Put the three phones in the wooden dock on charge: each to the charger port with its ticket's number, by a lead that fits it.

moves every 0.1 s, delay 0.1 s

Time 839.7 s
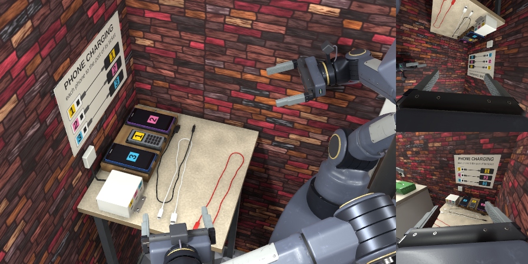C547 R549707481404525491489493599110e621663416 L488705379487535593401501486110e566657342

hold
L499505506496502498500
L498514515489504495500
R500500501 L495524525481507492500
L493531532474510490486
L490536535471512490500
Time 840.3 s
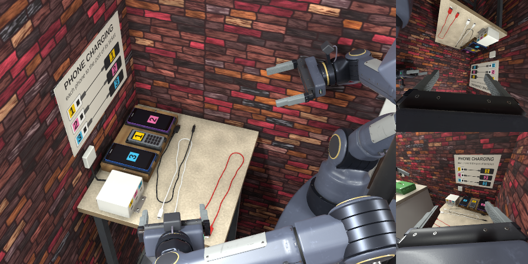C547 R549707481404525491489493599110e621663416 L486712386497552585401507492103e563657341

L488537534471512492483
L487536534471512495500
L487537536471512496482
L487537537472510499500
L488537537472509501483
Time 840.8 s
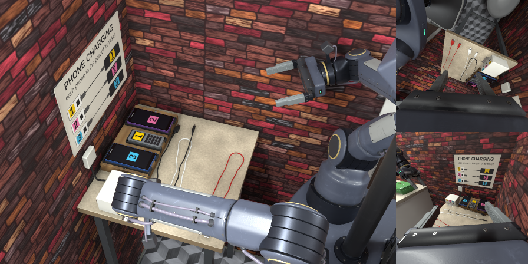C547 R549707481404525491489493599110e621663416 L480731404521586546402520507064e537660340

L489538539472508504500
L490539538474507506482
L492540538476507508500
L494542538476507510492
L496545536478506512500
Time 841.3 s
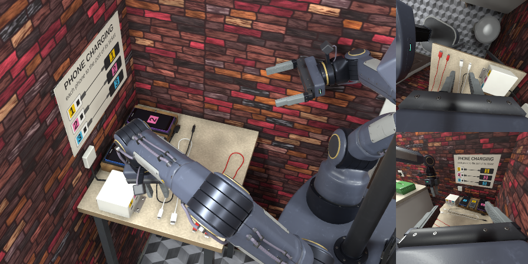C547 R549707481404526491489493599110e621663416 L474752425516599499402516512027e509669361

L497546533480506513500
R502499499 L499546525483506512500
L501544516488505510500
L501537506492503507500
L501527499496501504500e495512513
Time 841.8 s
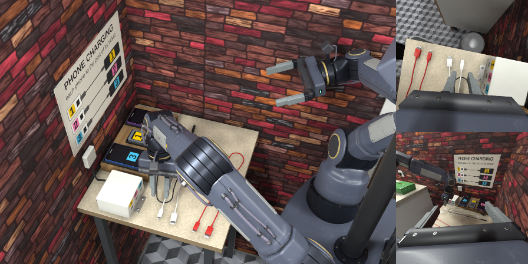C547 R549707482404525491489493599110e621664415 L473775439496595469402502520027e502681392

L501516496499501502500
hold
hold
hold
hold
hold
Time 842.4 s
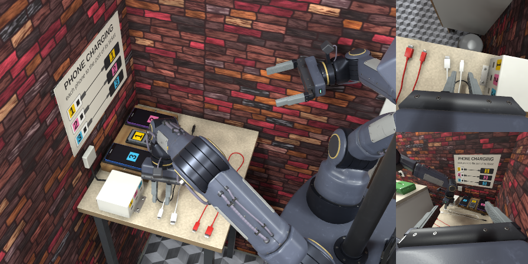C547 R549707482404525491489493599110e621663416 L473781438493594467402500521027e501684396

hold
L501499499
hold
L501499499
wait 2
L501505494500501500500
L501511490500502500500
L500515489
L499516491500500500473
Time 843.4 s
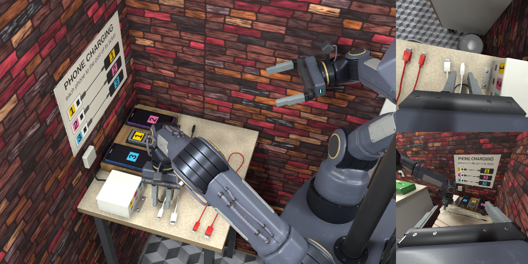C547 R549707481404525491489493599110e621663416 L473784435492594467403500522027e501684395

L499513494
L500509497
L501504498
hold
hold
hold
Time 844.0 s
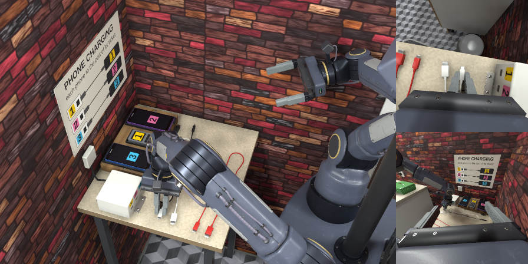C547 R549707482404525491489493599110e621663416 L473788434492594467402500522011e499685395

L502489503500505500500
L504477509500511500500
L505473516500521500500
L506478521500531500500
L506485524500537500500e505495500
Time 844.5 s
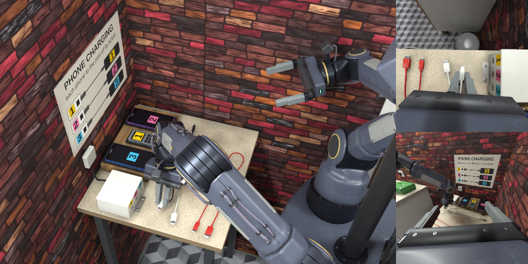C547 R549707481404525491489493599110e621664416 L474781438486594469410500543012e502682395

L505489526500538500500
L505492528500538500500
L506493530500538501500
L506496531500538501500
L505498531500538500500
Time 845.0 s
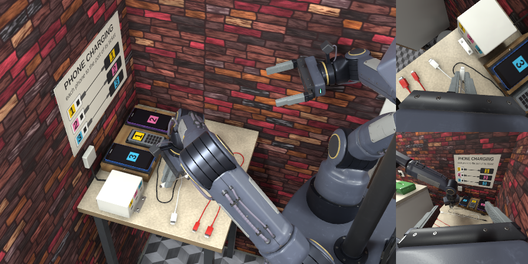C547 R549707482404525491489493599110e621663416 L476776453469594485456500590011e505680395

L502501529500538500500e492506498
L500502527501537500500
L498504524501533500500
L496505522501528500500
L492506516500517501500
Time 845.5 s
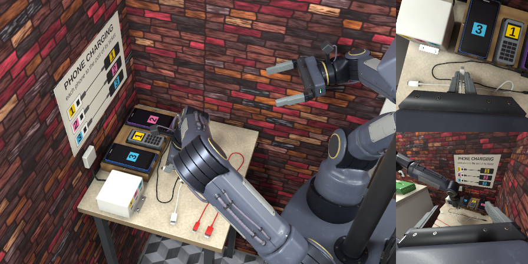C547 R549707482404525491489493599110e621663416 L476777467466594506519500598011e501683395

L491507512500508500500
L494504506
L498501501
L500499499
L500499499500500501500
hold
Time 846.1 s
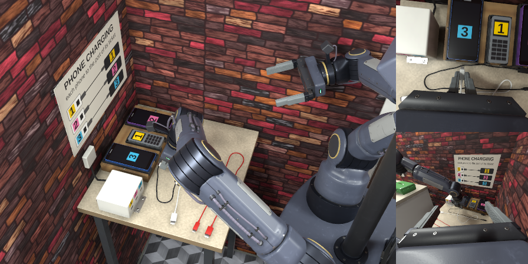C547 R549707482404525491489493599110e621663416 L473780471467594510530500595011e499687397

hold
hold
L496499499501501500500
L492499500501501501500
L490499500
L493500501
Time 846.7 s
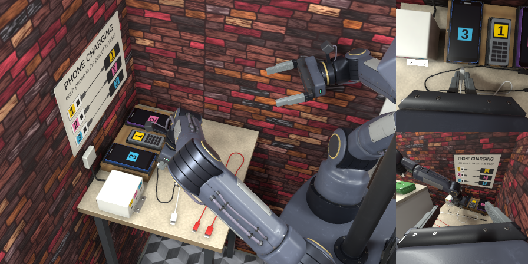C547 R549707482404525491489493599110e621663416 L471780471466593511531500595011e498687397

L493499502
L493499502
L490499503
L488499503
L488499503
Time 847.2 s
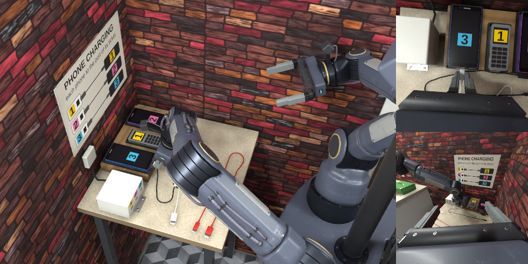C547 R549707481404525491489493599110e621663416 L468780472467594511531500595011e497689397

L492500502
L495499500
L499499499
L502499498
L503499498e500499498
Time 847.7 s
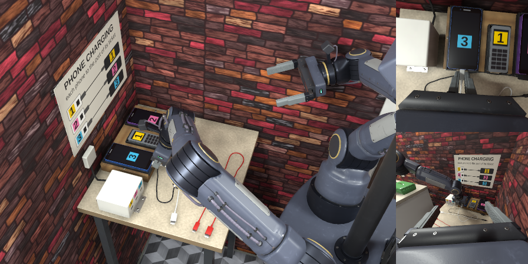C547 R549707482404525491489493599110e621663416 L468780473467594511531500595011e497689397

hold
L503499499
L502499499
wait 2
L502499499500500500510
L502499499500500500509
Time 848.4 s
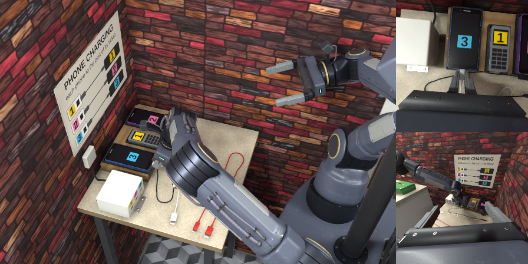C547 R549707482404525491489493599110e621663416 L468780472465593511531500595011e497689397

hold
hold
hold
hold
L504493496500499500500
L509482491500497500500
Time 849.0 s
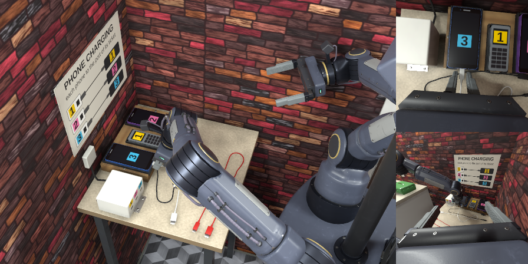C547 R549707482404525491489493599110e621663416 L468780472465593511531500595020e497689397

L512476485500489500500
L513478479500477499500
L512485475500468499503
L510491474500465499500e509491501
L510495474500464499505e507494501
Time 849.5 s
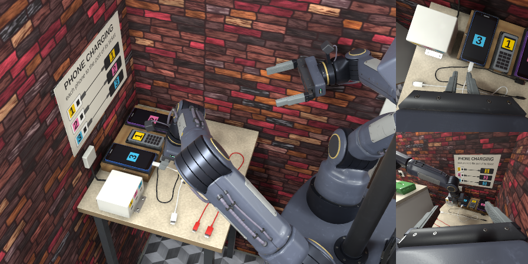C547 R549707481404525491489493599110e621663416 L473771464464593502503499600020e503681394

L510498473500464499500
L510501472500465499508
L509502472500465499500
L509504473500464499500
L509506474500464499500
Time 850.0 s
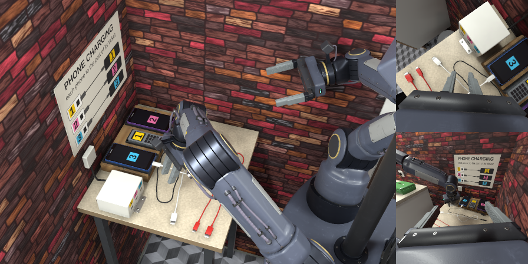C547 R549707482404525491489493599110e621663416 L478770451472594481443500582028e506678394

L508508475501464499500e497501496
L508509476501465499500e495502495
L506510479501468499503
L506512481500472500500
L504512485500481500500
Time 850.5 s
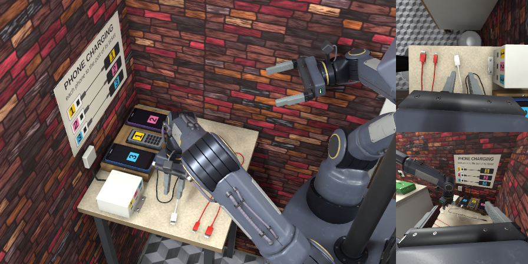C547 R549707482404525491489493599110e621663416 L482775438490595470405500532028e506678392

L503513488500490500500
L502510492501496500500
hold
L501501498
L500499500500500500500
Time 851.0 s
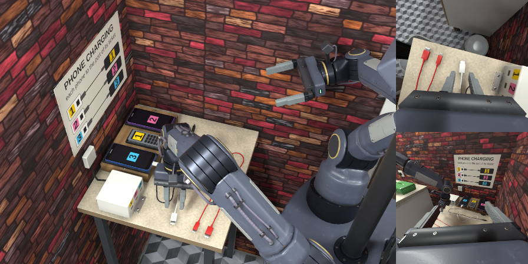C547 R549707482404525491489493599110e621663416 L483780433496595469401500514031e504678391

hold
L501499500
hold
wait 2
L501506497
L500513494
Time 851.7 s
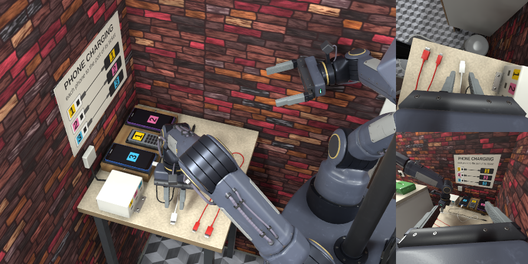C547 R549707482404525491489493599110e621663416 L483780433496595469401500514031e504678392

L500517493
L500515494500500500469
L501511495
L500507497
L501503498
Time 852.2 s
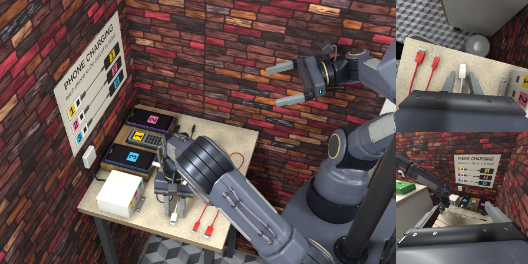C547 R549707482404525491489493599110e621663416 L483787431496595468401500514031e503681393

L501501499
hold
hold
hold
hold
L499488501500504500500e501497495
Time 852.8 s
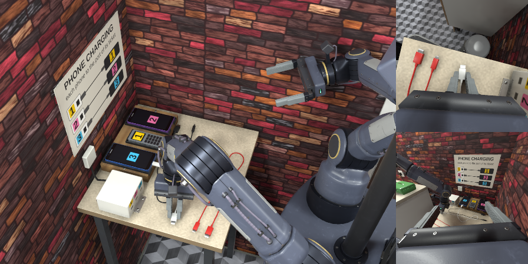C547 R549707482404525491489493599110e621663416 L483788430496595468401500514016e502681393

L498478503500510500500e504492491
L496477505500520501500e505491491
L495484507500528501500
L494489508500533500500
L493491509500535500500
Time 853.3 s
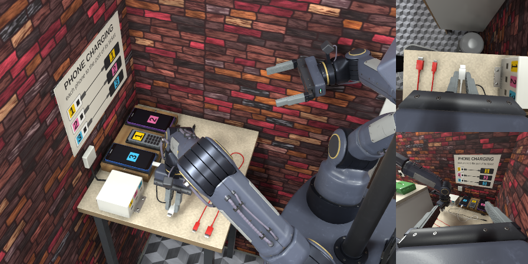C547 R549707481404525491489493599110e621663416 L481781433487595471408500539016e504678390

L492494509500535500500
L492496510500534500500
L492497511500534500500
L492499511500534500500e494501489
L491500511500535500500e492503488
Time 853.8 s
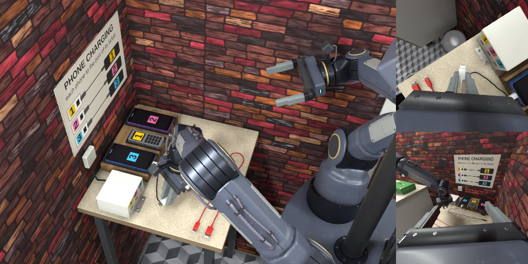C547 R549707482404525491489493599110e621663416 L477778438473595483448500585016e505676386

L490502511501534500500e492504488
L491503511501534500500e492504488
L491503511500533500500e491506488
L490503511500528500500
L489505510500523500500
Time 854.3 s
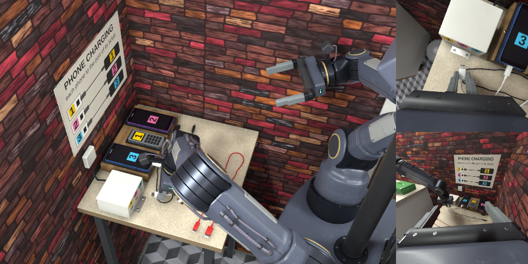C547 R549707481404525491489493599110e621663416 L471779444468595502507500600016e500678380

L488506507500515500500
L489506505500507501500
L493503503
hold
hold
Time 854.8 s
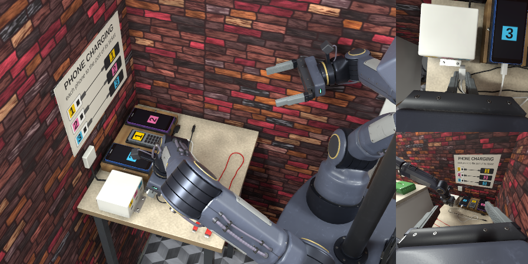C547 R549707482404526491489493599110e621664416 L466782448469595509531500595016e496682379

hold
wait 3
L498500501500500499500
L496500502500500498500
L494499502
L494499501
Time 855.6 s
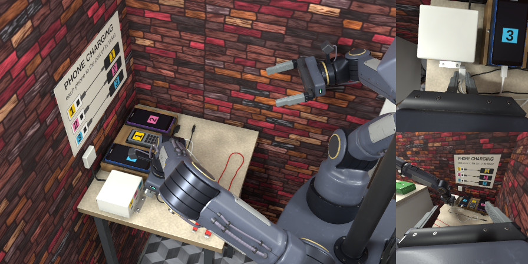C547 R549707481404525491489493599110e621664416 L464783448471595509530500595016e495683379

L493499502
L491499503
L489500504
L487500504501500501500
L488500503
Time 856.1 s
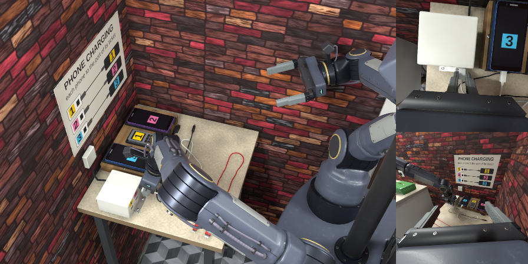C547 R549707481404525491489493599110e621664416 L461782449472596509530500595016e494685380

hold
L495500501
L499500500
L501500499
L502500499
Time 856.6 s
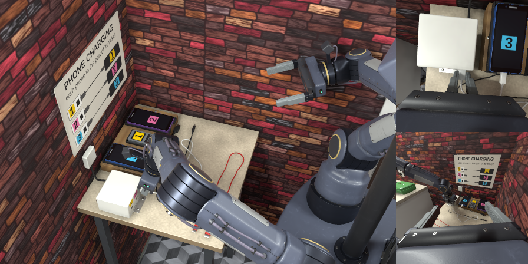C547 R549707481404525491489493599110e621664416 L461782449471595510530499595016e494685380

hold
L502499499
hold
hold
L502499499500500500510
L502499499500500500509
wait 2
